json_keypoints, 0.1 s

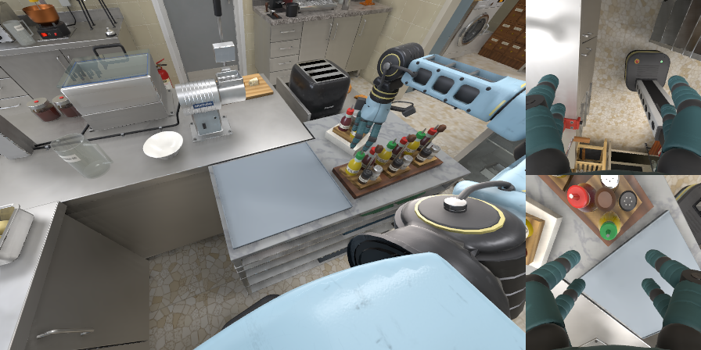R 370 -540 204, 0 0 -100, -65 76 0, 68, tips 19 -43 131, 19 42 131, -19 42 131, -19 -42 131. L 357 358 357, 0 0 -100, 0 -100 0, 112, tips 19 66 131, 19 -66 131, -19 -66 131, -19 66 131. Base. Head -30 52. Camera 117 -39 612, 53 -31 -79, -50 -87 0
{"right": {"points": [369.6, -539.6, 323.7, 398.4, -573.3, 203.8, 341.3, -506.0, 203.6], "thumb": [18.6, -42.7, 131.2], "index": [18.6, 41.8, 131.4], "middle": [-18.6, 42.1, 131.0], "ring": [-18.6, -42.0, 131.1]}, "left": {"points": [357.1, 358.4, 476.8, 356.9, 292.6, 356.8, 356.9, 424.3, 356.8], "thumb": [18.6, 66.1, 131.0], "index": [18.6, -66.1, 131.0], "middle": [-18.6, -66.1, 131.0], "ring": [-18.6, 66.1, 131.0]}, "base": [0.0, 0.0, 0.000], "head": [-0.522, 0.909]}

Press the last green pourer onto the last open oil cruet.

{"right": {"points": [386.0, -491.0, 376.4, 414.7, -524.8, 256.3, 356.9, -456.8, 256.5], "thumb": [18.6, -43.0, 131.2], "index": [18.6, 42.5, 131.3], "middle": [-18.6, 42.5, 130.9], "ring": [-18.6, -43.3, 131.3]}, "left": {"points": [357.3, 359.0, 476.5, 357.0, 293.1, 356.5, 357.0, 424.8, 356.4]}, "head": [-0.521, 0.908]}
